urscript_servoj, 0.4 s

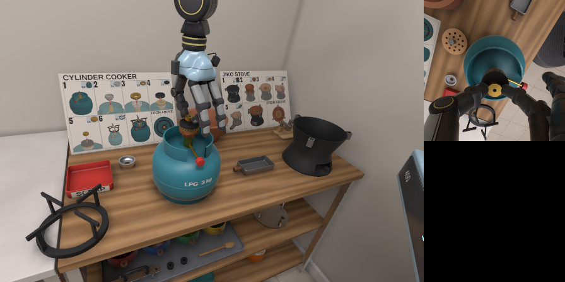R joints 22 32 29 105 -20 48 -151, 701 0 271, 0 0 -100, -98 21 0, 21, tips 0 -23 175, 30 95 176, 0 22 178, -30 94 176. Torso joints 568. Camera 363 493 552, 39 -76 -52, -85 -52 11
servoj([0.3807, 0.5652, 0.4988, 1.8350, -0.3546, 0.8350, -2.6336])
rq_move(219)
set_thumb([0.000, -0.023, 0.175])
set_index([0.030, 0.095, 0.176])
set_middle([0.000, 0.022, 0.178])
set_ring([-0.030, 0.094, 0.176])
set_torso([0.568])

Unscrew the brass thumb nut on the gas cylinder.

servoj([0.3707, 0.5606, 0.4858, 1.8360, -0.3457, 0.8293, -2.5887])
rq_move(214)
set_thumb([0.000, -0.025, 0.175])
set_middle([0.000, 0.023, 0.178])
set_ring([-0.030, 0.095, 0.176])
